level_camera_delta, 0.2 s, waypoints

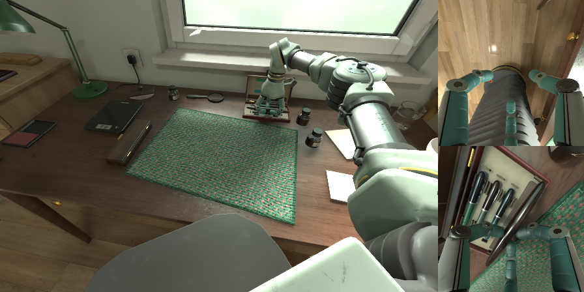R 206 461 645, 0 100 4, -17 4 -98, 21, tips 0 -21 132, 15 9 132, -15 8 132. L -490 350 40, 0 100 0, -38 0 92, 71, tips 0 44 147, 37 -22 147, -37 -22 147. Base. Head -23 46. Camera 1251, 0 72 69, 100 0 0

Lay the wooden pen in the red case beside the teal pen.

R501522500500501499486t500504498i500496499m501496499 L500500500500500500501t500500498i501499500m499499500 B500500500 E501500
